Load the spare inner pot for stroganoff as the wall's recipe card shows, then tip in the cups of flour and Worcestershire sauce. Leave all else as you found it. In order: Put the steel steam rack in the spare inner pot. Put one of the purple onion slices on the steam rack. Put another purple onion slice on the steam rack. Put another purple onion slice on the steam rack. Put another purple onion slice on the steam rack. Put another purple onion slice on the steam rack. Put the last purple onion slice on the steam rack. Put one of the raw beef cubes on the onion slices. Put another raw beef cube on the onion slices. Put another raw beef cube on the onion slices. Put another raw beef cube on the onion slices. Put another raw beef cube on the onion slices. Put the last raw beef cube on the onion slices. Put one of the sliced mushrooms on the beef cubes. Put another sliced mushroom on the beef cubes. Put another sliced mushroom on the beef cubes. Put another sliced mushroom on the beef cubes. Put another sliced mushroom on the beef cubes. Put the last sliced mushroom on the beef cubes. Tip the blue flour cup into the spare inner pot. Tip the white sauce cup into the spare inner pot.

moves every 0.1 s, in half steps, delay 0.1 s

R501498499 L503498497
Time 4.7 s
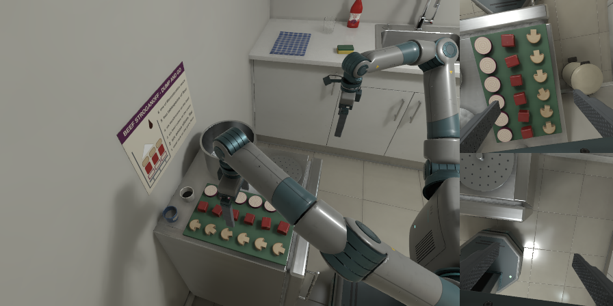C546 R597693462500600500535500593128e679634483 L490682364500600500465500406128e550638308

R500494497 L503494497
R501486496e494488500 L503486497e497492506
R501472496e494472500 L501472496e497478506
R503456497e494456500 L501456496e496462504
R503442497e496446499 L501444496e499454507
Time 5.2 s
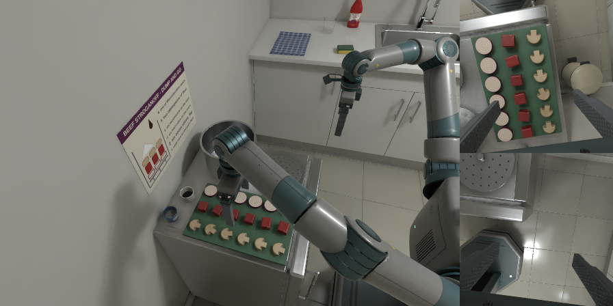C546 R597691462500600500535500593128e679632483 L491680364500600500465500406128e551636308

R501430499e496442496 L503432497e499450513
R501432499e494442497 L501434499e499450513
R500436497e494442497 L501436499e497450511
R501440496e494444500 L501442499e497450509
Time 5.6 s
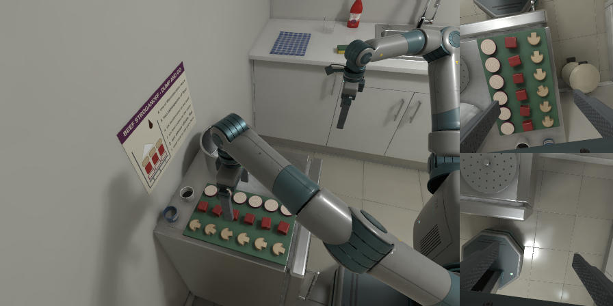C546 R597681462500600500535500594128e680623483 L491670364500600500465500406128e551627309

R501442496e494444500 L501444496e497450506
R503442497e494444500 L501444496e497450506
R501444499e494444500 L501444496e497448506
R501442499e494442500 L503442497e499448507
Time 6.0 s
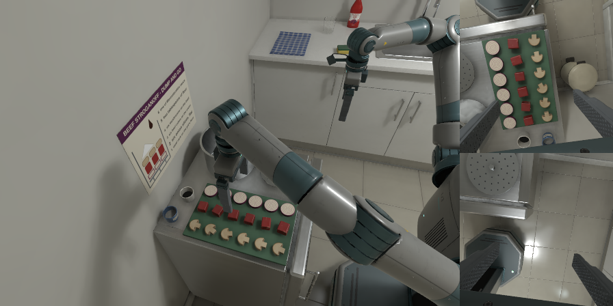C546 R597671462500600500535500593128e679614483 L490660364500600500465500406128e551618309

R501444499e494444500 L503444497e497448506
R501444496e494444500 L503444497e497450506
R501444496e494444500 L503444497e497450506
R501442496e494444500 L501442496e497450506
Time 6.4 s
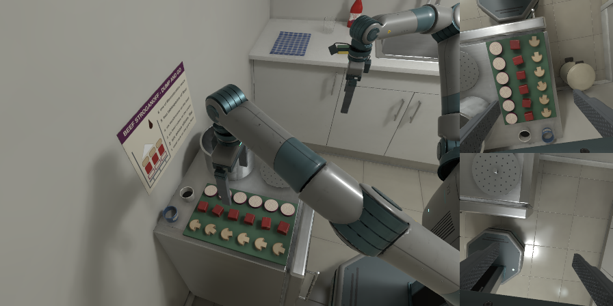C546 R597662462500600500535500594128e679604483 L491651364500600500465500406128e551609309

R503444497e494444500 L501446496e496450504
R503454497e494448503 L501456496e496450499
R501468499e494462503 L503470497e496464499
R500484497
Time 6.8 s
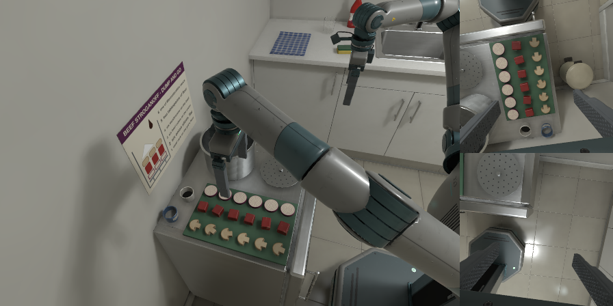C546 R597653462500600500535500593128e680595483 L490642364500600500465500406128e551599308

hold
hold
hold
hold
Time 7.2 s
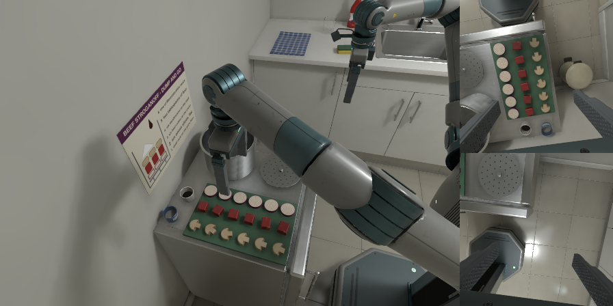C546 R597652462500600500535500593128e679593483 L490641364500600500465500406128e550596308

hold
B502496499
B507487496
B514475492
